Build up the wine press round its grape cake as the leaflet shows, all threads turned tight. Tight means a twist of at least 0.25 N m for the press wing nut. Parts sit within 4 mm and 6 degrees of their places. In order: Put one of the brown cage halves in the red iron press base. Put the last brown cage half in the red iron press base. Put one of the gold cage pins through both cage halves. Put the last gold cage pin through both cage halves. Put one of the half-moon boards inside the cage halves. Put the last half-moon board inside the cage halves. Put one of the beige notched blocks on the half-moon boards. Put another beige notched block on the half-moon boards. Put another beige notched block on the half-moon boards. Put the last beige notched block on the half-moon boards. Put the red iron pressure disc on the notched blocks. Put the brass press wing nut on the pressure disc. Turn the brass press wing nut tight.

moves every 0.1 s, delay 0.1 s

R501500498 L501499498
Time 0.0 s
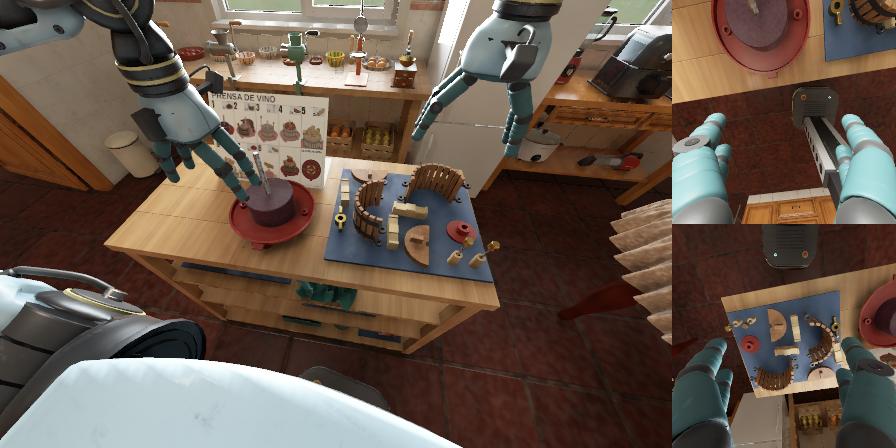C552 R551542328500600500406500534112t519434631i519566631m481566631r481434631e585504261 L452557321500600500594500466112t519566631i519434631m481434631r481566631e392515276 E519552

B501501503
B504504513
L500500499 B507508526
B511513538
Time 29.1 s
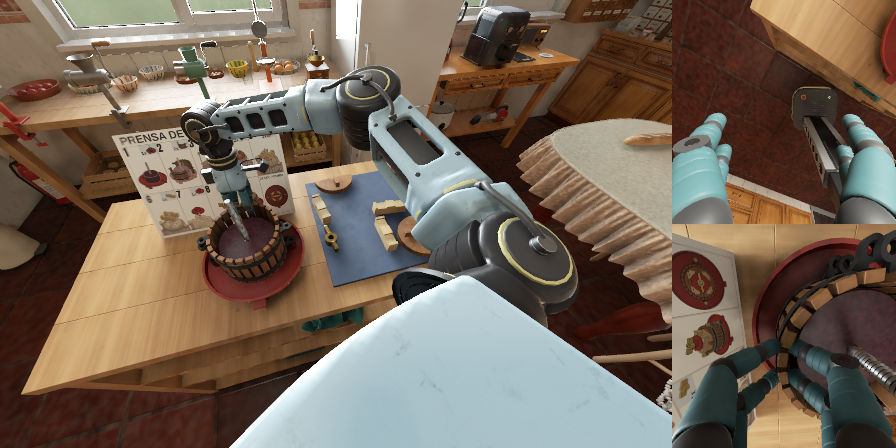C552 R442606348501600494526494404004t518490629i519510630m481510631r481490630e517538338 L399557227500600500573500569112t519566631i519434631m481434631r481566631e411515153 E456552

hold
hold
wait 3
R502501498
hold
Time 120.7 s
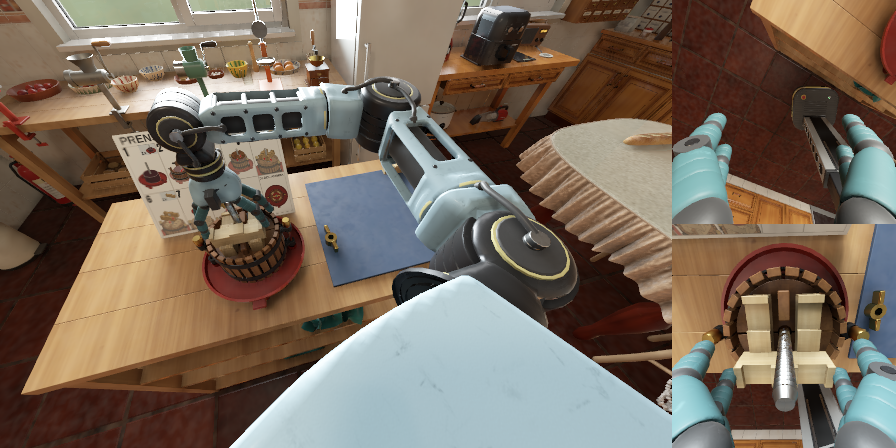C552 R448591325500600499597500525112t519425626i519575626m481561632r481438632e523542340 L399557227500600500573500569112t519566631i519434631m481434631r481566631e411515153 E456552

R501500500m500501499r500497499
Rm500504498r500495498
Rm500506497r500493497
Rm500509496r500490496
Rm500509496r500491496
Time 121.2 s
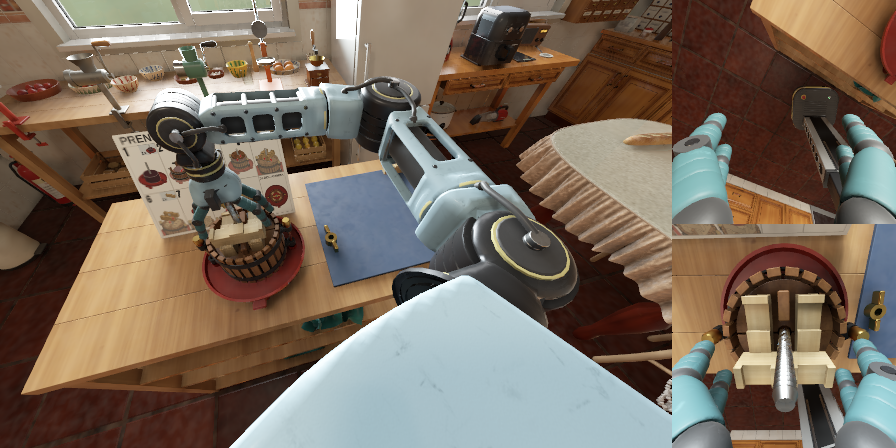C552 R448591326500600499597500525112t519425626i519575626m481566630r481433630e523542341 L399556227500600500573500569112t519566631i519434631m481434631r481566631e411515153 E456552

Rm500508497
R501496500m500505498
R501490502r500498499
R501487511t500503502i500494503m500495503r500505503
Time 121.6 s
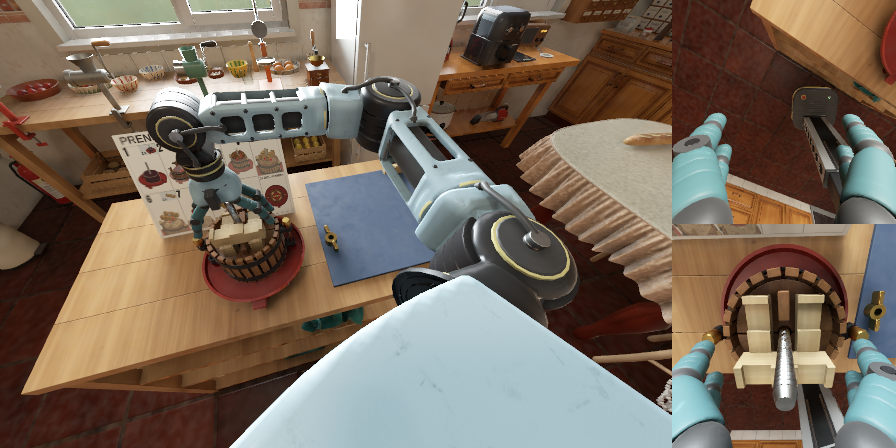C552 R448591326500600499597500525112t519425626i519575626m481574627r481426626e523542340 L399557227500600500573500569112t519566631i519434631m481434631r481566631e411515153 E456552

R501489527
R506494546501500501500t500503503i500495503
R514500562503500501500t500503502
R528506568504500501500i500496502m500494502r500506502
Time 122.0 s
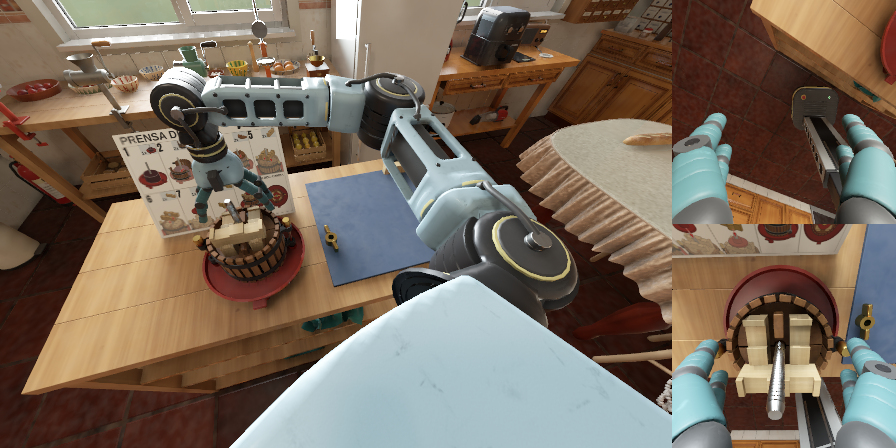C552 R449588339500600500597500525112t518429629i519569629m481569629r481431629e526541341 L399557227500600500573500569112t519566631i519434631m481434631r481566631e411515153 E456552

R542510566505500501500t500502501i500500501m500499500r500501500e538504507
R554513559506501501500m500501500r500499500e549505506
R562516552507501501500i500501499e556505503
R566517546507501502500
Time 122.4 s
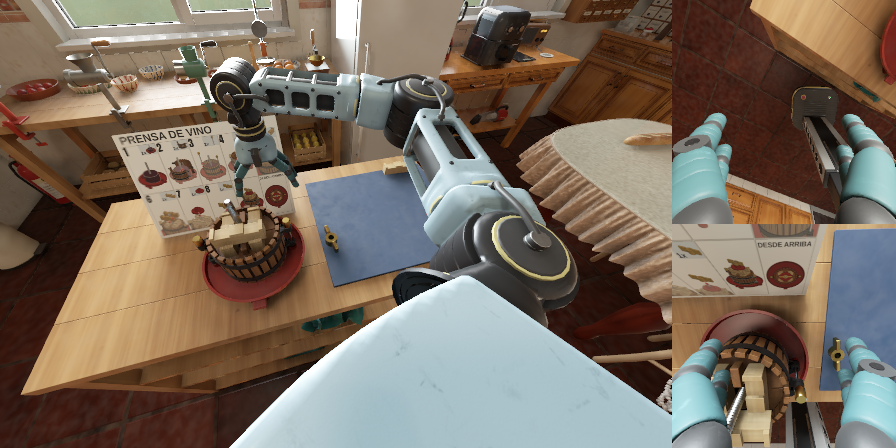C552 R465592360498600506597500524112t518431629i519569630m481569630r481431630e542543343 L399556227500600500573500569112t519566631i519434631m481434631r481566631e411515153 E456552

R569518543507501501500
R570519541506501501500
R570520541506501501500
R568520541506501501500
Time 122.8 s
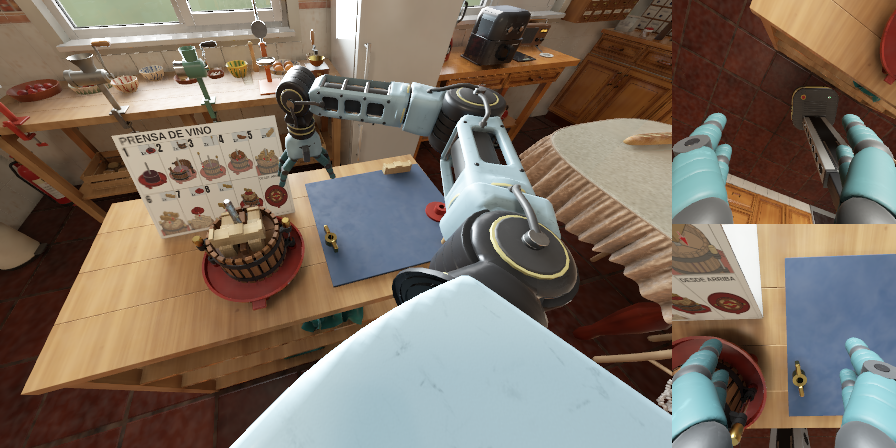C552 R488599375496599513597501523112t518431629i519569629m481569630r481431630e562546340 L399556227500600500573500569112t519566631i519434631m481434631r481566631e411515153 E456552

R568521542506501501500
R566521543506501501500
R565522545506501501500
R563522548506501500500
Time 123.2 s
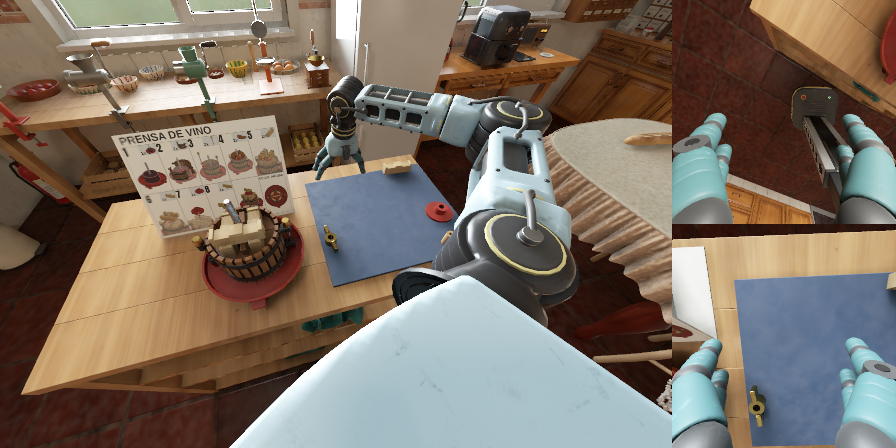C552 R511606390494598519597501523112t518431629i519569629m481569630r481431630e576548334 L399556227500600500573500569112t519566631i519434631m481434631r481566631e410515153 E456552

R561522550506501500500
R560522551506501501500
R559522552507501501500
R559520553507501501500
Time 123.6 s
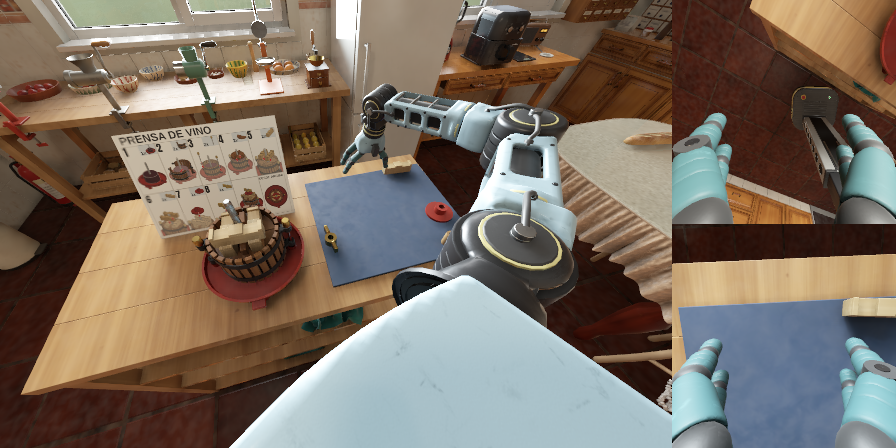C552 R529613405494597524598501522112t518431630i519569629m481569630r481431630e579549332 L399556227500600500573500569112t519566631i519434631m481434631r481566631e410515153 E456552

R558519553508502501500
R557517550509502501500e485505509
R555514544510502501500
R548508535509501501500
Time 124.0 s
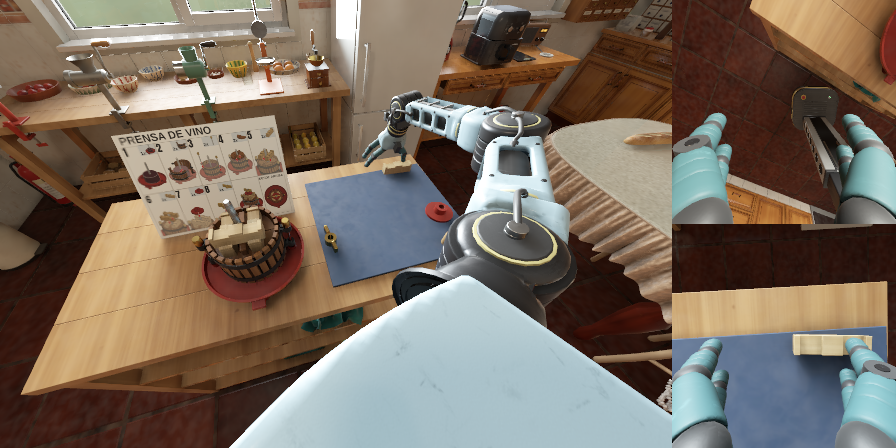C552 R551621425493594533598501520112t518431630i519569629m481569630r481431630e574552334 L399556227500600500573500569112t519566631i519434631m481434631r481566631e410515153 E456552

R537504524508501501500
R523501515506501501500
hold
hold
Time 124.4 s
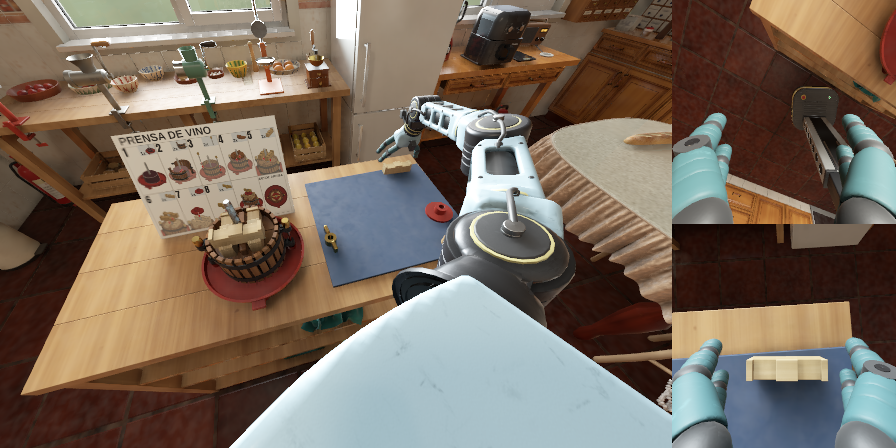C552 R562622432492592539598500519112t518431630i519569629m481569630r481431630e571554336 L399556227500600500573500569112t519566631i519434631m481434631r481566631e410515153 E456552

hold
hold
hold
hold
hold
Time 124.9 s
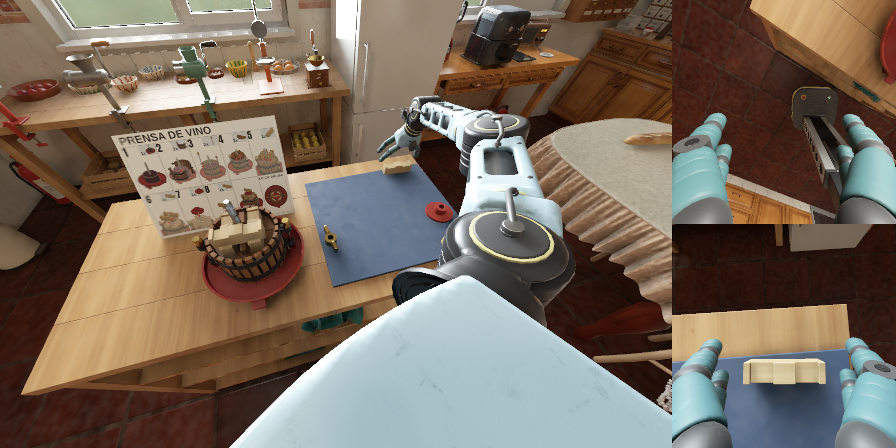C552 R562622432492591540598500519112t518431630i519569629m481569630r481431630e571554336 L399556227500600500573500569112t519566631i519434631m481434631r481566631e410515153 E456552

hold
R498498498
hold
R499498498
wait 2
R502506497
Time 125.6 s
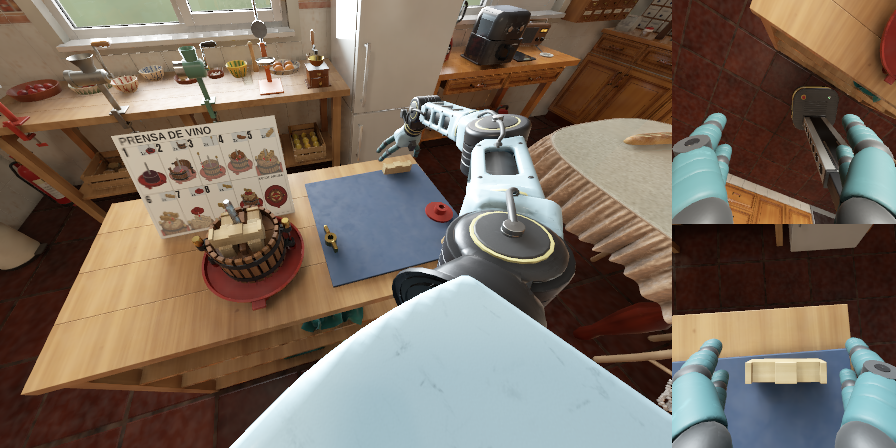C552 R561622432492591540598500519112t518431630i519569629m481569630r481431630e572554336 L399556227500600500573500569112t519566631i519434631m481434631r481566631e410515153 E456552

R503513496t500506501i500496502m500492501r500508501
R502519497t500513501i500490502r500513501
R501519498t500510501m500489501r500511501
R500514498t500506500m500494500
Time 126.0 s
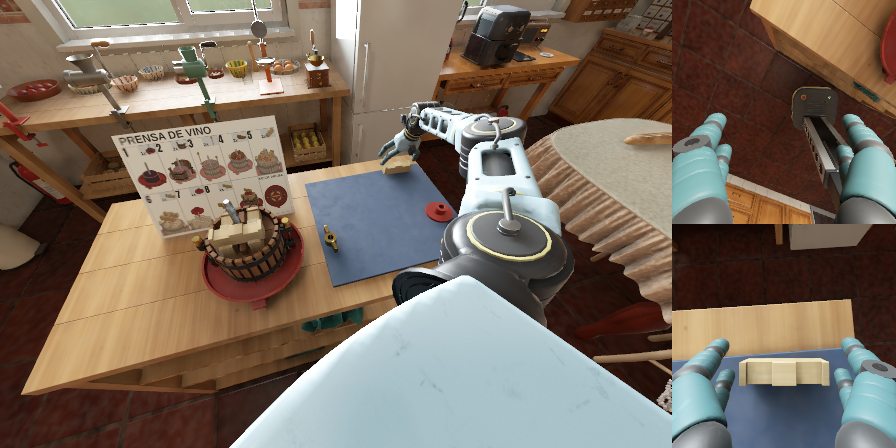C552 R562627432492591540598500519103t519442631i519561631m481561631r481441631e570556336 L399556227500600500573500569112t519566631i519434631m481434631r481566631e410515153 E456552

R501508498t500501500m500497500r500501500
Rt500504501i500495501m500494502r500508502
Rt500501500i500498500m500495501r500504501
Rm500494501r500505501
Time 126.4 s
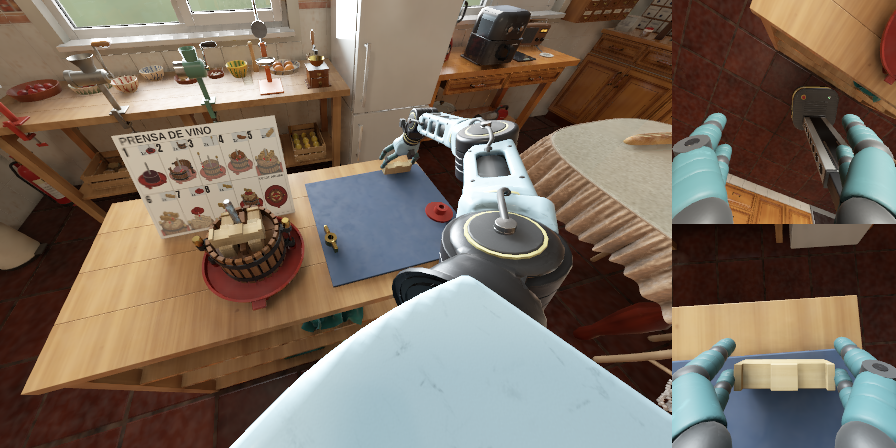C552 R562630432492591540598500519096t519444631i519557631m481561630r481439630e570557336 L399557227500600500573500569112t519566631i519434631m481434631r481566631e410515153 E456552

Rt500499500m500493501r500506501
R500498499t500499500m500493501r500507501
R500495499m500492502r500508502
R500489499m500491502r500509502
R500483499
R500480498m500490502r500510503
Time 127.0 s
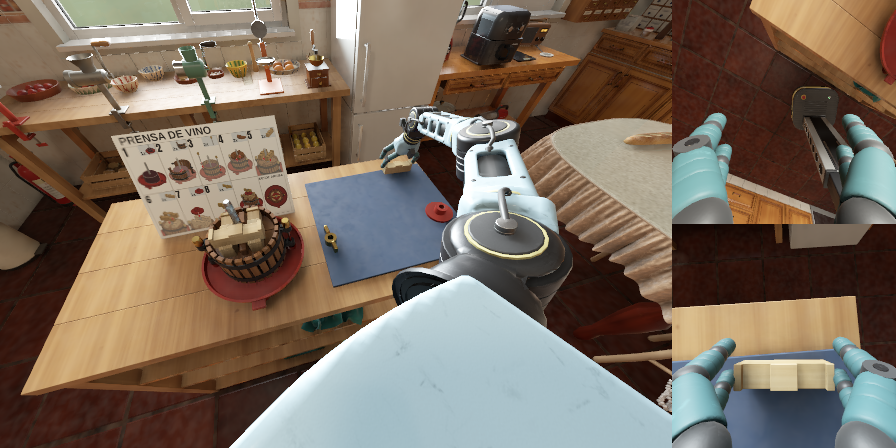C552 R562628431492591540598500519097t519444631i519557631m481560630r481439630e571555336 L399556227500600500573500569112t519566631i519434631m481434631r481566631e410515153 E456552

R500481498m500489502r500511503
R500486498r500512503
Rm500488503
Rm500487503r500513503
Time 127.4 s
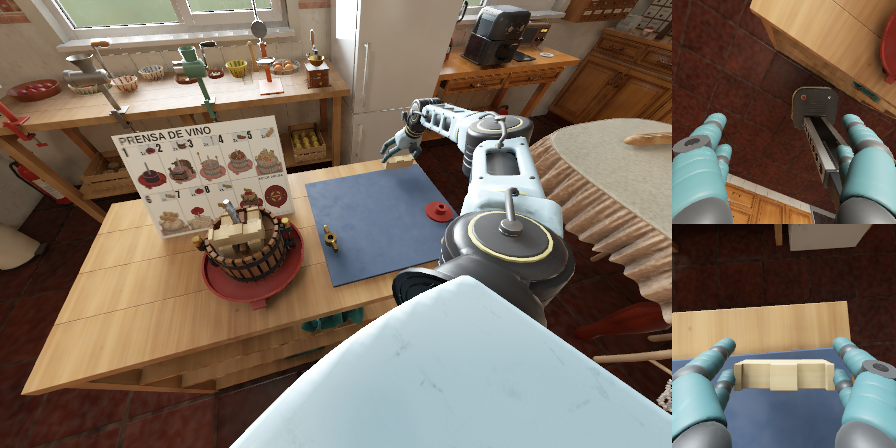C552 R562623431492591540598500519097t519444631i519557631m481560630r481440630e573554335 L399556227500600500573500569112t519566631i519434631m481434631r481566631e410515153 E456552

hold
Rm500486503r500514503
Rr500515502
R496497497m500485502r500516502
R488495495m500484502
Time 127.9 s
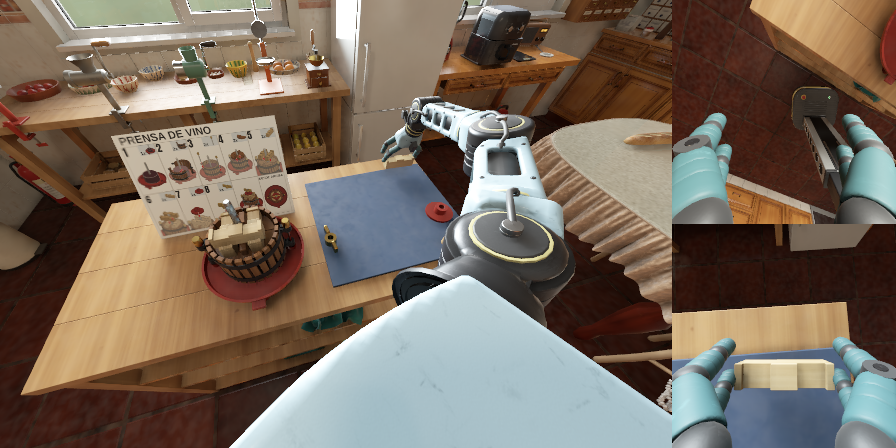C552 R562622431492591540598500519097t519444631i519557631m481560630r481440631e573554335 L399556227500600500573500569112t519566631i519434631m481434631r481566631e410515153 E456552

R475493491r500516502
R460492484m500483503r500517503
R446490476m500482503r500518503
R436487468m500481503
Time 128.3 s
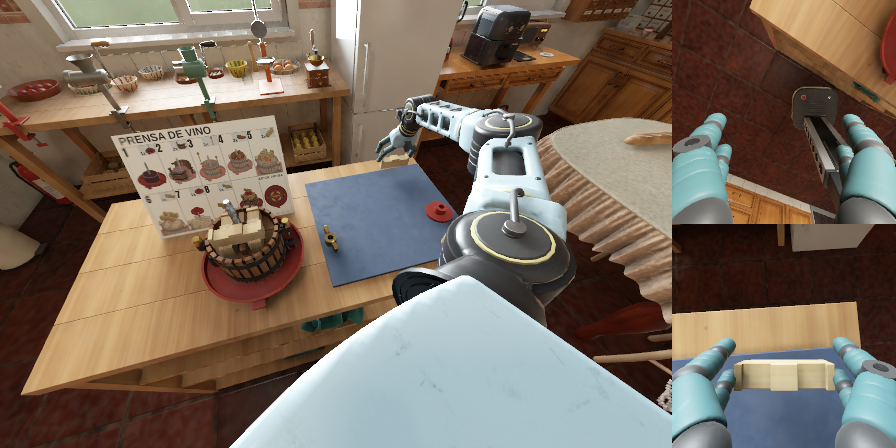C552 R553620428492591540598500519097t519444631i519557631m481560630r481440630e576552334 L399556227500600500573500569112t519566631i519434631m481434631r481566631e410515153 E456552

R432484461500499500500r500519503
R433481455m500480503
R435478450r500520503
R439475447m500479503r500521503
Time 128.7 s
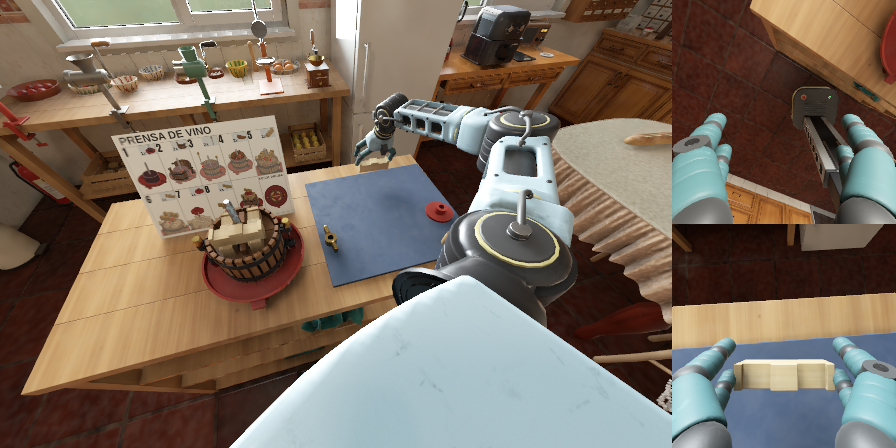C552 R530615416493591540598499520097t519444631i519557631m481560630r481440630e578550332 L399557227500600500573500569112t519566631i519434631m481434631r481566631e410515153 E456552

R441474445499499500500m500478503
R443472445499498500500r500522503e493494505
R444472444m500477503e487493508 Le500498500
R444471444499498501500r500523503e482493511
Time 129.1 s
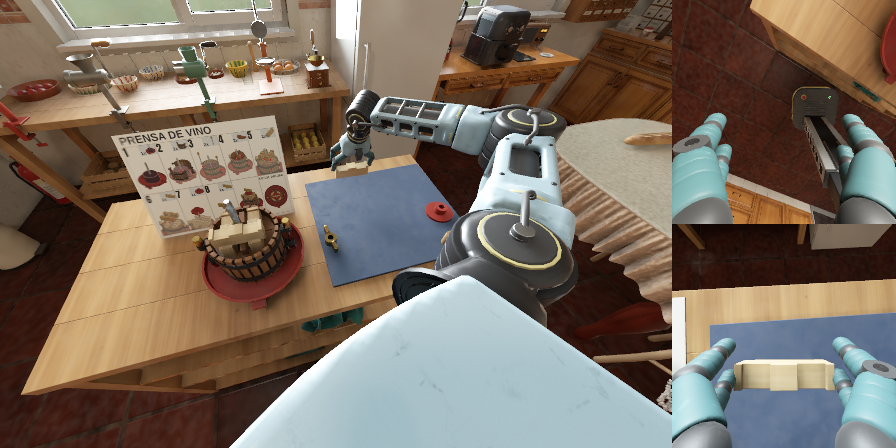C552 R510607398492591541598499521097t519444631i519557631m481560630r481440630e577549333 L399557227500600500573500569112t519566631i519434631m481434631r481566631e410515153 E456552

R443470445m500476503r500524503e475494512
R443469447499498500500e467491515
R441469449m500475503r500525503
R440469451r500526503
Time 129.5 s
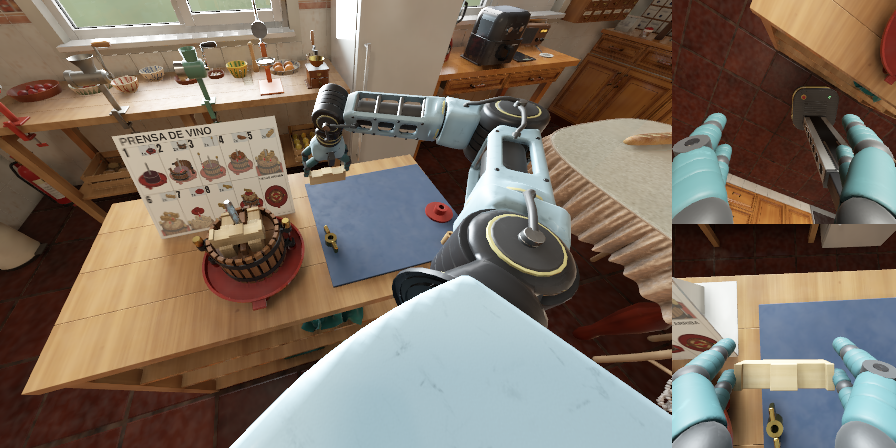C552 R490596380491591540597500522097t519444631i519557631m481559630r481440630e567546338 L399557227500600500573500569112t519566631i519434631m481434631r481566631e411515153 E456552

R438471451499498500500m500474503
R438473451m500473503r500527503
R438477448
R439482446500498500500m500472503r500528503
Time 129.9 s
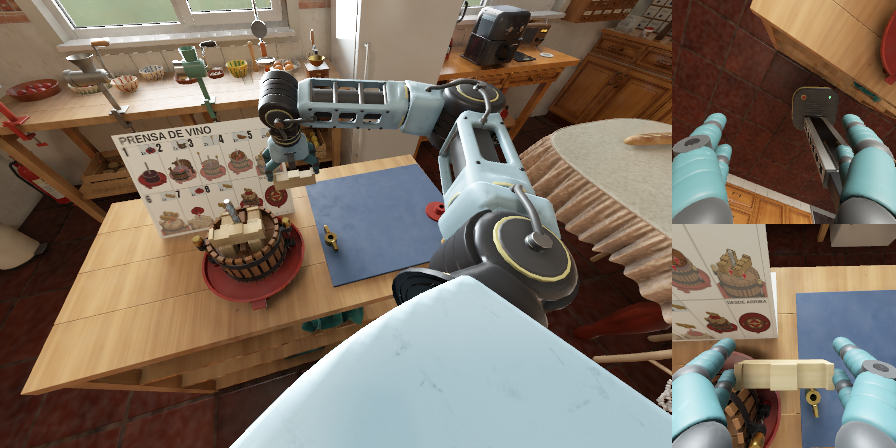C552 R469587364491591540597500524097t519444631i519557631m481559630r481440630e548542343 L399556227500600500573500569112t519566631i519434631m481434631r481566631e411515153 E456552

R443490445e437489497
R450497447500498501500m500471503r500529503
R461503455r500530502
R474508467m500470503
